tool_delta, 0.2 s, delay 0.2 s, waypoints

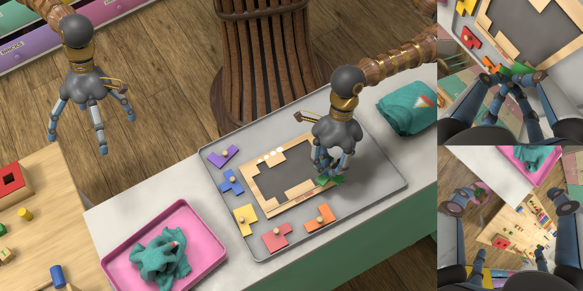R -526 1104 723, -16 91 -37, -86 -32 -40, 195, tips 0 -110 179, 109 0 179, 0 109 179, -109 0 179. L 108 1293 635, -16 91 -38, -40 29 87, 12, tips 0 19 177, 16 0 179, 0 -13 178, -15 0 178. Camera 2202, -14 86 49, 99 16 0

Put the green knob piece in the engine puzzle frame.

R500500499501501499500t500500500i500500500m500500500 L575524517520481439488t500488493i476501484m501518489r522500486
